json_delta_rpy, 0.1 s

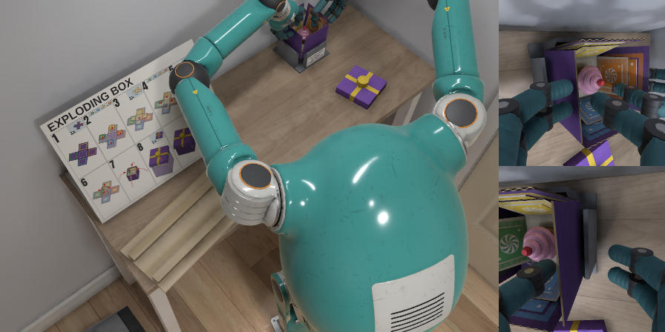R 661 -215 885, 4 26 -96, 33 -92 -23, 48, tips 0 -33 145, 12 32 147, -12 32 146. L 633 -103 921, 33 -44 -83, 15 -85 51, 15, tips 0 16 145, 12 -16 146, -12 -16 147. Base. Camera -392 416 2021, 49 -18 -85, -36 -93 0

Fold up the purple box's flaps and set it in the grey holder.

{"right": {"position": {"x": 2.4, "y": 1.7, "z": 5.3}, "rotation": {"roll": 1.1, "pitch": -0.6, "yaw": 0.1}, "grip": 0.37}}
